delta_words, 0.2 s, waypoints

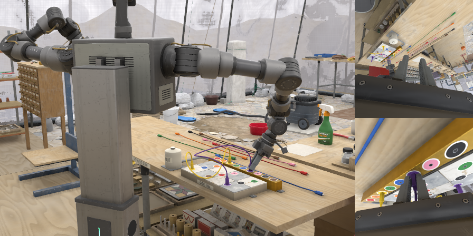R 313 599 1739, -51 86 -3, 8 1 -100, 13. L -400 155 2053, 58 80 14, 26 -34 90, 24. Base. Camera 659, 0 21 98, 100 2 0

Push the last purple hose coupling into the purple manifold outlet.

R right 1 up 2 away 1 open 11 L right 0 B500500500
